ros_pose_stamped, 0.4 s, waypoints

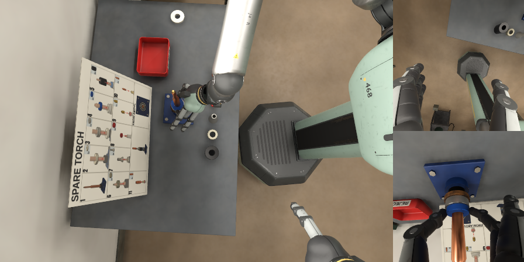R 602 -134 91, 56 -9 -82, 14 99 -1, 40, tips 0 -31 145, 23 89 140, 0 27 146, -23 90 139. L 339 276 345, 0 0 -100, 0 -100 0, 126, tips 0 76 145, 23 -74 147, 0 -74 147, -23 -74 147. Base. Camera 556 78 880, -1 -14 -99, -100 9 0
right_pose: {position: {x: 0.6018, y: -0.1337, z: 0.0915}, orientation: {x: 0.067, y: 0.952, z: -0.024, w: 0.298}}
right_gripper: {position: 0.0401}
right_thumb: {thumb_x: 0.0000, thumb_y: -0.0309, thumb_z: 0.1449}
right_index: {index_x: 0.0230, index_y: 0.0892, index_z: 0.1398}
right_middle: {middle_x: 0.0000, middle_y: 0.0269, middle_z: 0.1463}
right_ring: {ring_x: -0.0230, ring_y: 0.0903, ring_z: 0.1390}
left_pose: {position: {x: 0.3388, y: 0.2763, z: 0.3449}, orientation: {x: -1.000, y: 0.000, z: 0.001, w: 0.000}}
left_gripper: {position: 0.1261}
left_thumb: {thumb_x: 0.0000, thumb_y: 0.0757, thumb_z: 0.1449}
left_index: {index_x: 0.0230, index_y: -0.0741, index_z: 0.1465}
left_middle: {middle_x: 0.0000, middle_y: -0.0741, middle_z: 0.1465}
left_ring: {ring_x: -0.0230, ring_y: -0.0741, ring_z: 0.1465}
base: {forward: 0.0000, left: 0.0000, turn_left: 0.000}

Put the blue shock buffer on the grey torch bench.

right_pose: {position: {x: 0.6017, y: -0.1340, z: 0.1061}, orientation: {x: 0.067, y: 0.952, z: -0.023, w: 0.298}}
right_gripper: {position: 0.0251}
right_thumb: {thumb_x: 0.0000, thumb_y: -0.0210, thumb_z: 0.1430}
right_index: {index_x: 0.0230, index_y: 0.0844, index_z: 0.1431}
right_middle: {middle_x: 0.0000, middle_y: 0.0159, middle_z: 0.1433}
right_ring: {ring_x: -0.0230, ring_y: 0.0870, ring_z: 0.1410}
left_pose: {position: {x: 0.3390, y: 0.2764, z: 0.3448}, orientation: {x: -1.000, y: 0.000, z: 0.001, w: 0.000}}
base: {forward: 0.0001, left: 0.0001, turn_left: 0.000}
